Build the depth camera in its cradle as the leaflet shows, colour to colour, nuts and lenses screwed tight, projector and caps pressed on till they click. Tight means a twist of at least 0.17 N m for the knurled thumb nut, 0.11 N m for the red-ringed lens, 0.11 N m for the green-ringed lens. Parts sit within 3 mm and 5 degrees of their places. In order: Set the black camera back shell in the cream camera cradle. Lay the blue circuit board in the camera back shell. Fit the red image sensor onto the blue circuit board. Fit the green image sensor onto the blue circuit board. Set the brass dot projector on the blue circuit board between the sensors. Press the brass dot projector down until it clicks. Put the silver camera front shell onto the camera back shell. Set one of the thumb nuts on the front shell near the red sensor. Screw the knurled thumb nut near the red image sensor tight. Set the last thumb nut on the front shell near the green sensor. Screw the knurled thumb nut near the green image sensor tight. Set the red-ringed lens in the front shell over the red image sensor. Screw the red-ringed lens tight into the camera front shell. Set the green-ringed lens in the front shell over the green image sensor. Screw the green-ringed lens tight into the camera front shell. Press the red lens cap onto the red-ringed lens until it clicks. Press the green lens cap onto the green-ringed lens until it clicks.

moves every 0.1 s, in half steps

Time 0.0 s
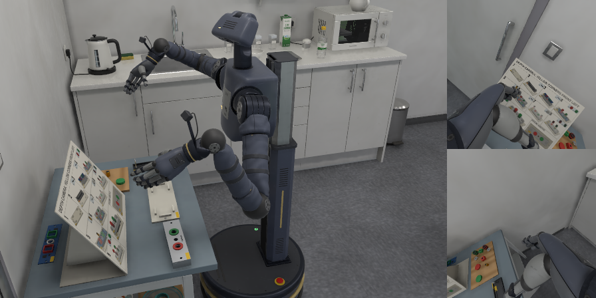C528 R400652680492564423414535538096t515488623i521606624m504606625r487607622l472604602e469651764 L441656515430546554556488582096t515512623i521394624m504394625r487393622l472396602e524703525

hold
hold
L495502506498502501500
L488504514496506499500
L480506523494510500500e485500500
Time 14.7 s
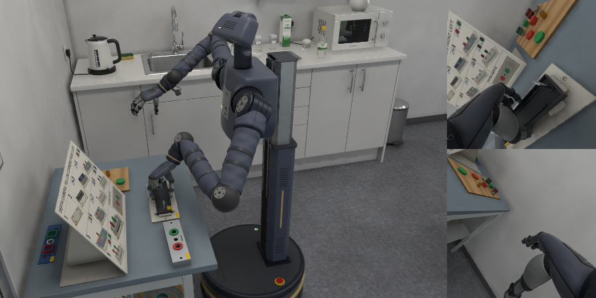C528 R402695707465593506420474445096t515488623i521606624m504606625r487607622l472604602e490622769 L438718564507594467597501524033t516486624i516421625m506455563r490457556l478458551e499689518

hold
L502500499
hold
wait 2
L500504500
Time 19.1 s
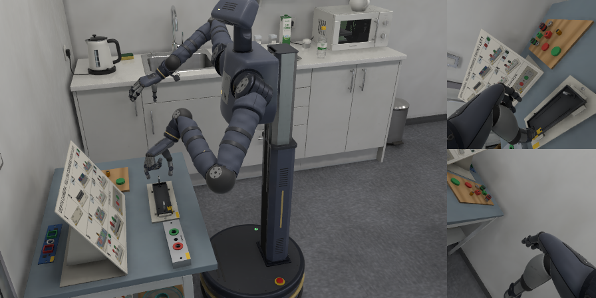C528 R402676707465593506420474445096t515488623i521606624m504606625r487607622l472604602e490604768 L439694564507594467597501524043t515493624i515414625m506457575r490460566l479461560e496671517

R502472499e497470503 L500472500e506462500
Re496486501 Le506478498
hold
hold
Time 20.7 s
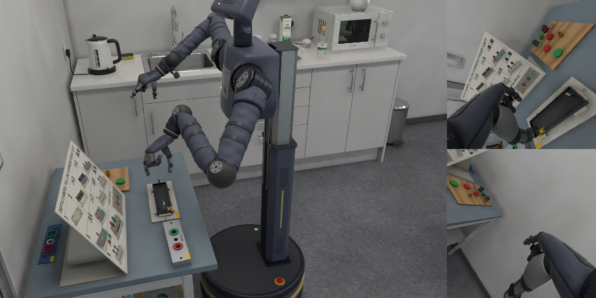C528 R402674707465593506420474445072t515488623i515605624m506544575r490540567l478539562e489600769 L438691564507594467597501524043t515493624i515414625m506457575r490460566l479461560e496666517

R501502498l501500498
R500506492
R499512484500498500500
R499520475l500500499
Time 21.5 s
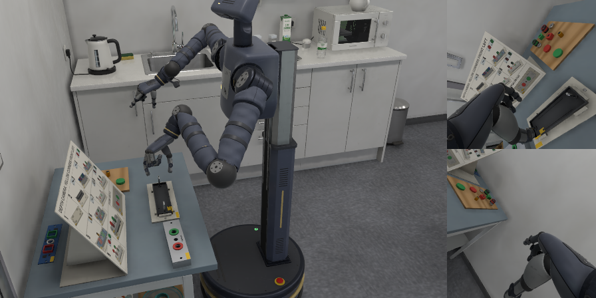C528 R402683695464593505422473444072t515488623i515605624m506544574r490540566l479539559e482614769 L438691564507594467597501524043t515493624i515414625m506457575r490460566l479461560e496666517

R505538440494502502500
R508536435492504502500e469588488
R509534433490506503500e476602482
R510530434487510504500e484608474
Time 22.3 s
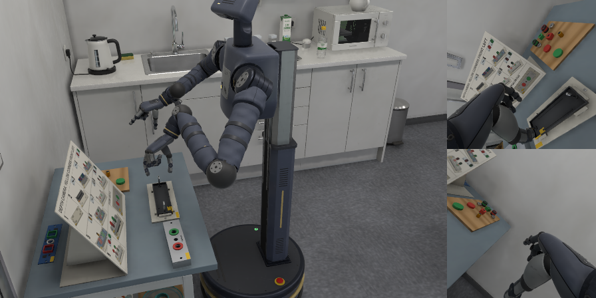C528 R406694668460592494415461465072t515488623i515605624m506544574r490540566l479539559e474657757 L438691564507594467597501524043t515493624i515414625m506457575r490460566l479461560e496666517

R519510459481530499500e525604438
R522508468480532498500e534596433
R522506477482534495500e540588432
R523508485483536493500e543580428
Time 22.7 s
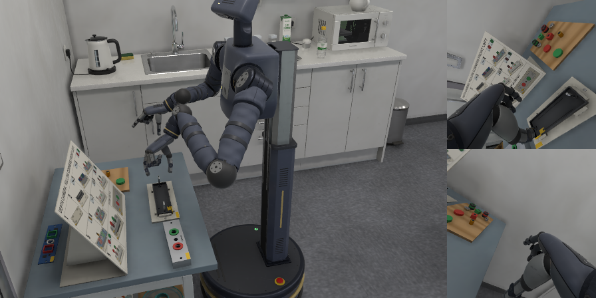C528 R411696662461591490409460493072t515488623i515605624m506544574r490540566l479539559e481678744 L438691564507594467597501524043t515493624i515414625m506457575r490460566l479461560e496666517

R524506491483536493500e547570427
R526508496485536492500e548560431
R526508503487534491500e547548436
R526510505489530491500e543538441
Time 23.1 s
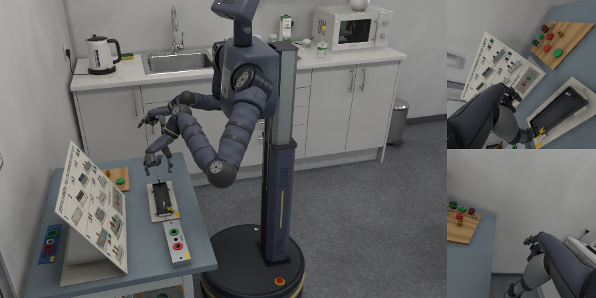C528 R417698661464593490408467521072t515488623i515605624m506544574r490540566l479539559e492690729 L438691564507594467597501524043t515493624i515414625m506457575r490460566l479461560e496666517

R525510505491528490500e538530447
R520508504491524490500e532522453
R516506506493518492500e526516463
R514506504496514495500
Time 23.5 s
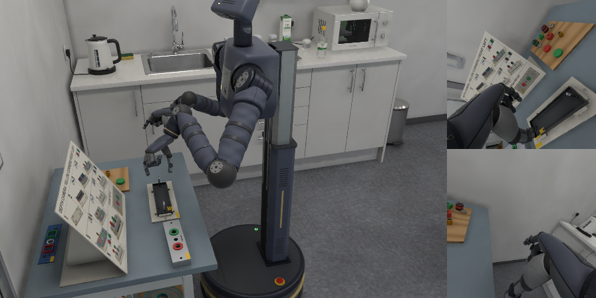C528 R421699662469594489411474537072t515488623i515605624m506544574r490540566l479539559e499696719 L438691564507594467597501524043t515493624i515414625m506457575r490460566l479461560e496666517

R509504503499508496500
hold
R500500500500500500500
hold
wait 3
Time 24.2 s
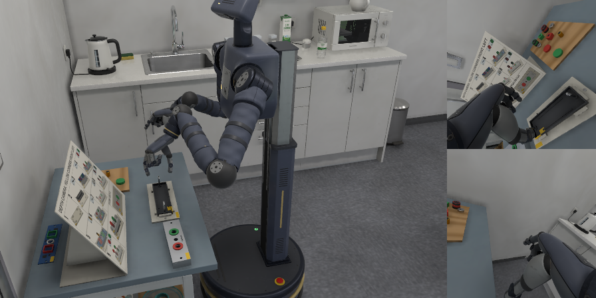C528 R422700662469595490411475539072t515488623i515605624m506544574r490540566l479539559e500696718 L438691564507594467597501524043t515493624i515414625m506457575r490460566l479461560e496666517

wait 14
B500500498
B500500494
B500500488
B500500482
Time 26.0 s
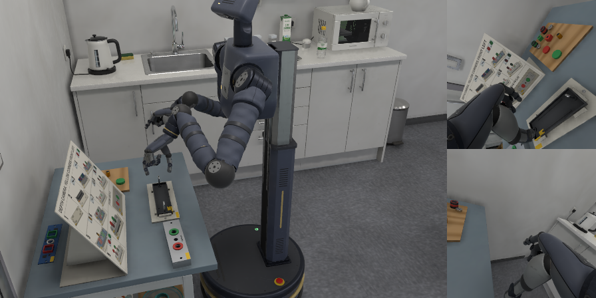C528 R422700664469595490412475541072t515488623i515605624m506544574r490540566l479539559e502696718 L437691565507594467597501523043t515493624i515414625m506457575r490460566l479461560e494666518

B500500477
R501500502 B500500471
L501500502 B500500465
R501498502500502500500 B500500460
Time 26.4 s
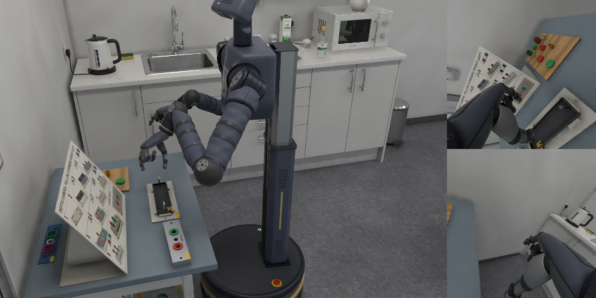C528 R425700673468595493416475548072t515488623i515605624m506544574r490540566l479539559e509696720 L432691573504594466599501514043t515493624i515414625m506457575r490460566l479461560e484666521

B500500455
B500500450
B500500445
B500500441
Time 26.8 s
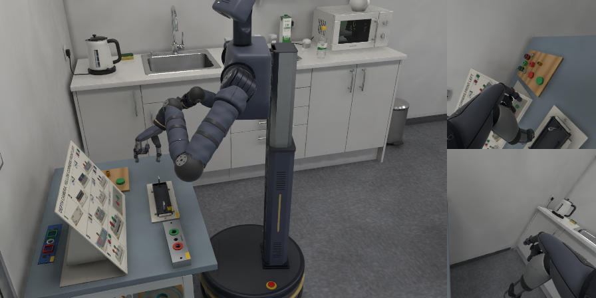C528 R431700688468595498424475560072t515488623i515605624m506544574r490540566l479539559e521696722 L423691589499594466600501500043t515493624i515414625m506457575r490460566l479461560e468666529

L499498502 B500500437
B500500433
R501500502 B500500429
B500500426
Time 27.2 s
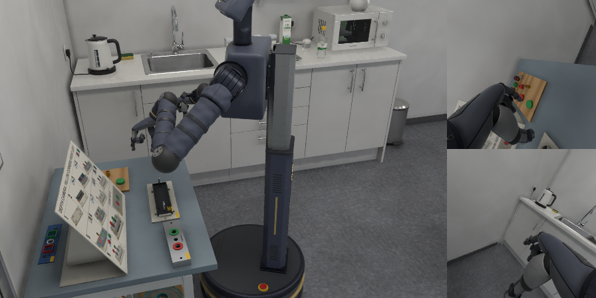C528 R443700707468595504438475574072t515488623i515605624m506544574r490540566l479539559e538696722 L415691611492594467598501480043t515493624i515414625m506457575r490460566l479461560e447666544

B500500423
B500500420
B500500418
B500500416
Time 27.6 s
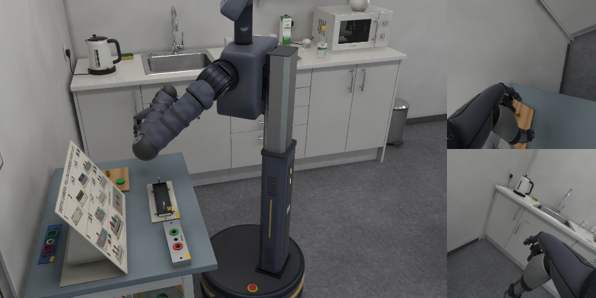C528 R462700725470595512457475587072t515488623i515605624m506544574r490540566l479539559e558696718 L412691639485594470590501457043t515493624i515414625m506457575r490460566l479461560e428666566

B500500415
B500500414
B500500413
B500500412
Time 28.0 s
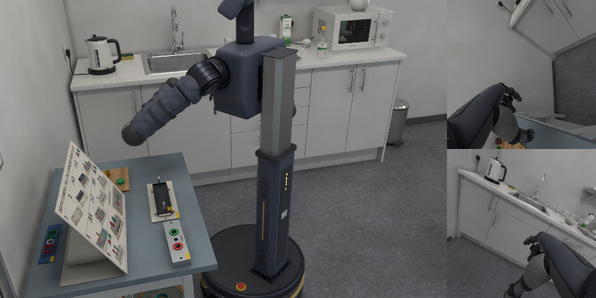C528 R487700740474595519480475595072t515488623i515605624m506544574r490540566l479539559e577696708 L417691668477594475577501436043t515493624i515414625m506457575r490460566l479461560e413666594

B500500412
B500500413
B500500415
B500500416
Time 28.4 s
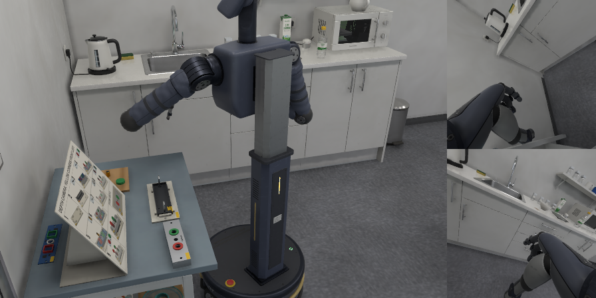C528 R514700747479595525506475597072t515488623i515605624m506544574r490540566l479539559e594696694 L428691696472594481558501418043t515493624i515414625m506457575r490460566l479461560e406666626

B500500417
B500500419
B500500422
B500500425
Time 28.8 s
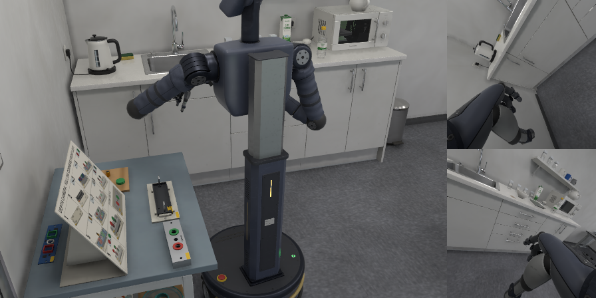C528 R541700748486595529529475593072t515488623i515605624m506544574r490540566l479539559e605696677 L446691719468594489536501407043t515493624i515414625m506457575r490460566l479461560e406666656

B500500429
B500500432
B500500436
B500500440
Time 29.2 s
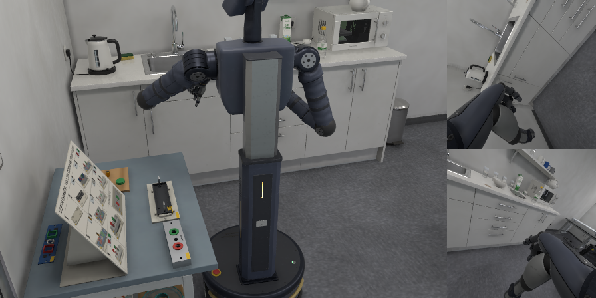C528 R564700743492595532547475585072t515488623i515605624m506544574r490540566l479539559e612696660 L464691735466594495516501401043t515493624i515414625m506457575r490460566l479461560e413666681

B500500444
B500500449
R498500501 B500500454
L498500499 B500500459
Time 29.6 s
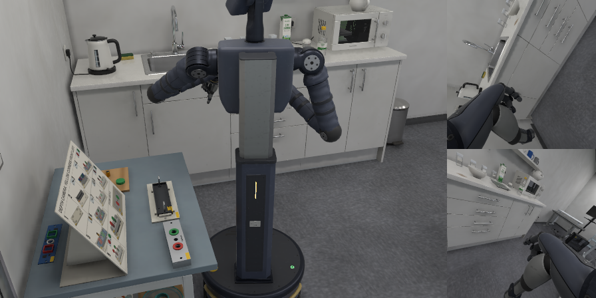C528 R580700736497595532560475576072t515488623i515605624m506544574r490540566l479539559e614696647 L480691744466594501501501400043t515493624i515414625m506457575r490460566l479461560e421666699

B500500464
B500500470
B500500476
B500500481
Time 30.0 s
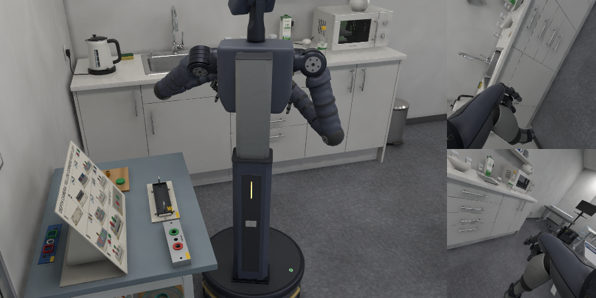C528 R589700731501595533567475570072t515488623i515605624m506544574r490540566l479539559e615696639 L490691748466594504491501400043t515493624i515414625m506457575r490460566l479461560e427666708

B500500487
R498500501 L498500499 B500500493
B501500499
B505500506
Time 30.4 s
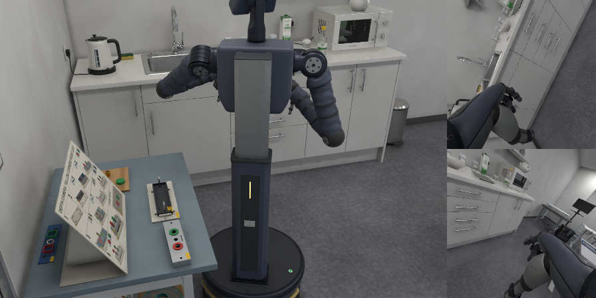C528 R591700730501595533568475569072t515488623i515605624m506544574r490540566l479539559e615697637 L492691749466594505489501401043t515493624i515414625m506457575r490460566l479461560e429666711

B510500513
L501502504 B516500521
R499502504500498500500 L499502504 B522501529
L499502502499498498500 B527501536
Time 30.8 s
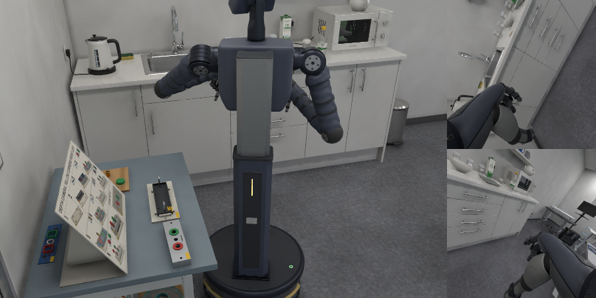C528 R586700740499594533564475573072t515488623i515605624m506544574r490540566l479539559e615696649 L487691753466594503495501400043t515493624i515414625m506457575r490460566l479461560e425666711

B532501541
R498500501 L498500501500500500500 B537502547
B542502555
B547503559
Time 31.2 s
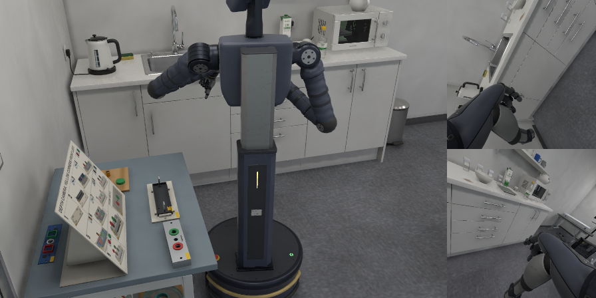C528 R572700762495594532553475581072t515488623i515605624m506544574r490540566l479539559e614696676 L472691761466594498509501400043t515493624i515414625m506457575r490460566l479461560e417666711

B551503564
L498502501 B554503568
B557504572
B560504577
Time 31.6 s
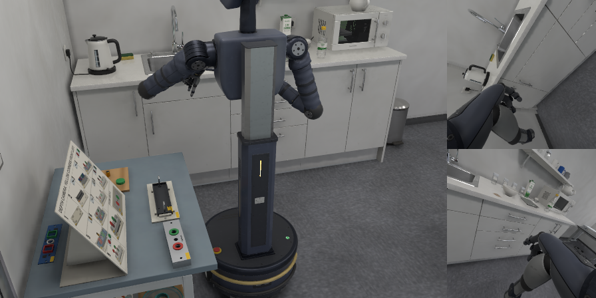C528 R547700791488594531535475590072t515488623i515605624m506544574r490540566l479539559e605696715 L449691770467594491529501404043t515493624i515414625m506457575r490460566l479461560e405666709

B562505579
R496500501 B563505581
B565505582
B566505582
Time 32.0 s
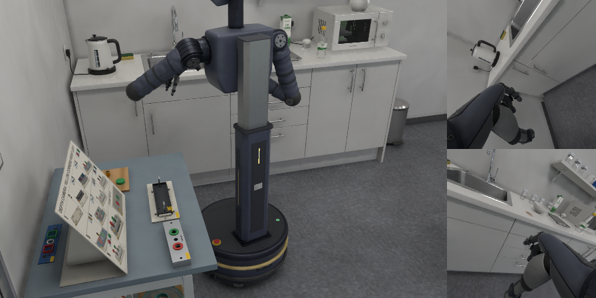C528 R509700818481594527512475596072t515488623i515605624m506544574r490540566l479539559e585697759 L420691773470594484552501414043t515493624i515414625m506457575r490460566l479461560e392666704

B566506584
L498500499 B566506584
B565505581
B564505579
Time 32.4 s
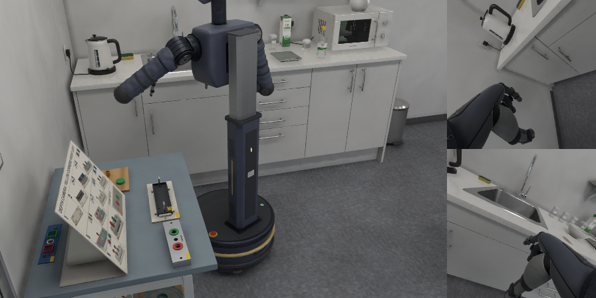C528 R465700836475595521488475596072t515488623i515605624m506544574r490540566l479539559e553697797 L390691770476594477571501430043t515493624i515414625m506457575r490460566l479461560e380666696

B562505579
B560505576
B557505572
B554504568
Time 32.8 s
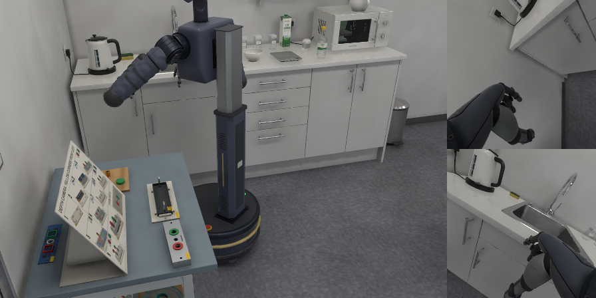C528 R421700842471595515465475591072t515488623i515605624m506544574r490540566l479539559e515697825 L363691760482594472586501449043t515493624i515414625m506457575r490460566l479461560e371666686

B550504562
B546504557
B542503552
R504498499 L502500499 B537503544
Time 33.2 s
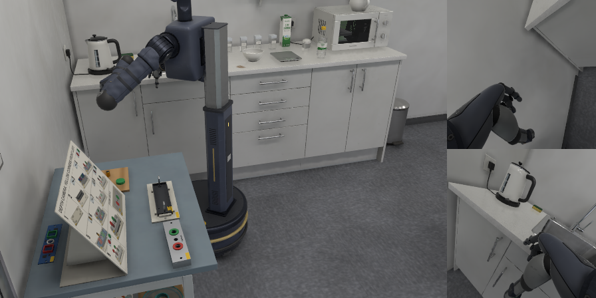C528 R387700839469595509449475583072t515488623i515605624m506544574r490540566l479539559e483697839 L345691748487594469594501465043t515493624i515414625m506457575r490460566l479461560e366666676

B532502538
L502498501 B527502531
B521502523
R502500501 B516501516
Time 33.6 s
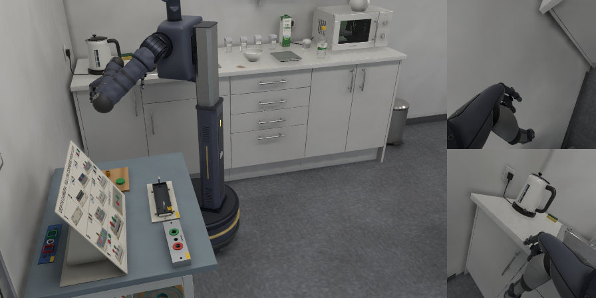C528 R367700834468595506441475577072t515488623i515605624m506544574r490540566l479539559e462696845 L335691739491594468597501476043t515493624i515414625m506457575r490460566l479461560e364666671

L502498501 B510501509
B505501505
B501501504
B500501507
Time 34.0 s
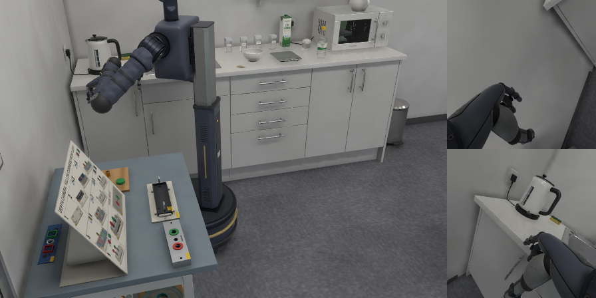C528 R363700834468595505440475576072t515488623i515605624m506544574r490540566l479539559e458696846 L333691738491594467597501477043t515493624i515414625m506457575r490460566l479461560e363666670

R502498499 B501501513
B502501519
B502501523
B503501526
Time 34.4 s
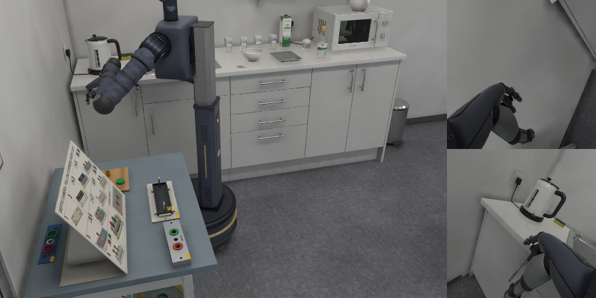C528 R359700829468595504436475573072t515488623i515605624m506544574r490540566l479539559e454696847 L333691733493594467598501482043t515493624i515414625m506457575r490460566l479461560e366666667

L501500498 B504501530
B504501534
R498500499 B504501538
B505501543
